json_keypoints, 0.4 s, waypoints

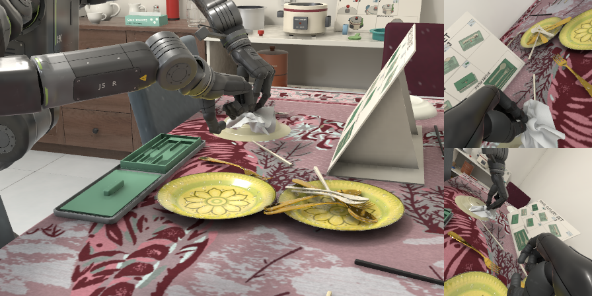R 459 -256 888, 22 27 -94, 58 74 35, 8, tips 18 31 107, 18 64 108, 6 43 74, -10 40 66, -21 39 60. L 507 54 844, -3 -2 -100, -78 62 1, 0, tips 15 -41 125, 24 -50 126, 3 -46 125, -10 -43 56, -22 -42 51. Base. Camera 479 -1302 1197, -3 95 -32, 100 3 -1
{"right": {"points": [433.2, -289.4, 1000.1, 451.2, -266.7, 882.8, 467.3, -246.2, 892.6], "thumb": [17.6, 30.7, 106.7], "index": [17.6, 63.8, 107.7], "middle": [6.4, 43.3, 74.0], "ring": [-9.9, 40.4, 66.0], "little": [-21.2, 39.0, 59.6]}, "left": {"points": [510.2, 56.4, 963.5, 498.9, 60.2, 843.7, 514.5, 47.7, 843.5], "thumb": [14.7, -40.9, 125.0], "index": [24.4, -50.0, 125.7], "middle": [3.0, -46.2, 125.2], "ring": [-10.4, -42.6, 56.1], "little": [-21.9, -42.0, 50.9]}, "base": [0.0, 0.0, 0.000]}

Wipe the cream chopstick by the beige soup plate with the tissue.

{"right": {"points": [434.5, -287.6, 999.9, 452.0, -265.6, 882.5, 467.8, -245.1, 891.9], "thumb": [17.4, 30.9, 107.1], "index": [17.7, 63.4, 107.7], "middle": [6.2, 43.4, 73.9], "ring": [-10.0, 39.8, 65.7], "little": [-21.3, 39.4, 59.2]}, "left": {"points": [511.1, 57.2, 963.4, 499.4, 61.7, 843.6, 515.0, 49.1, 843.3], "thumb": [17.2, -60.3, 117.5], "index": [21.2, -41.2, 122.2], "middle": [4.8, -39.2, 121.0], "ring": [-10.1, -42.2, 56.2], "little": [-21.4, -41.7, 50.4]}, "base": [0.0, -0.1, 0.000]}
